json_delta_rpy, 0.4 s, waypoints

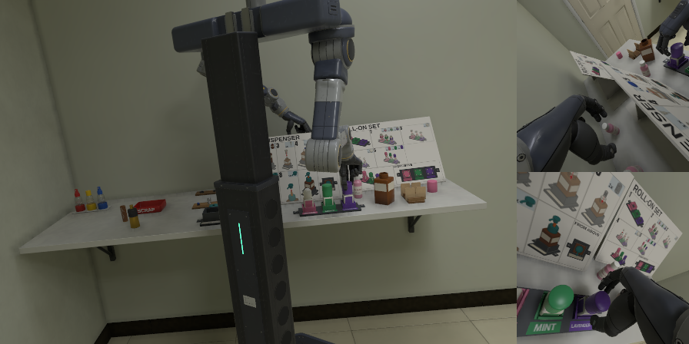R 342 -108 94, 0 0 -100, 98 18 0, 47, tips 15 15 124, 24 78 126, 7 77 125, -10 41 65, -21 39 59. L 542 205 224, 1 0 -100, -50 87 -1, 50, tips 16 -14 124, 24 -79 125, 6 -79 125, -10 -40 66, -21 -39 60. Base. Camera -987 -716 532, 77 59 -24, 58 -80 -12

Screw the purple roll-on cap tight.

{"right": {"position": {"x": 0.2, "y": 0.3, "z": 0.3}, "rotation": {"roll": -0.2, "pitch": -0.1, "yaw": 41.1}, "thumb": {"thumb_x": 0.2, "thumb_y": -0.5, "thumb_z": 0.1}, "index": {"index_x": 0.5, "index_y": 0.4, "index_z": 0.1}, "middle": {"middle_x": 0.0, "middle_y": 0.2, "middle_z": 0.0}, "ring": {"ring_x": 0.0, "ring_y": -0.5, "ring_z": 0.4}, "little": {"little_x": -0.3, "little_y": 0.1, "little_z": -0.6}}, "left": {"position": {"x": 0.0, "y": 0.1, "z": -0.2}, "rotation": {"roll": 0.1, "pitch": -0.1, "yaw": -0.3}, "thumb": {"thumb_x": 0.5, "thumb_y": 0.4, "thumb_z": 0.0}, "index": {"index_x": 0.0, "index_y": -0.6, "index_z": 0.0}, "middle": {"middle_x": 0.0, "middle_y": -0.7, "middle_z": 0.1}, "ring": {"ring_x": -0.1, "ring_y": 0.1, "ring_z": -1.2}, "little": {"little_x": 0.5, "little_y": 0.0, "little_z": -0.7}}, "base": {"forward": 0.1, "left": 0.0, "turn_left": 0.0}}
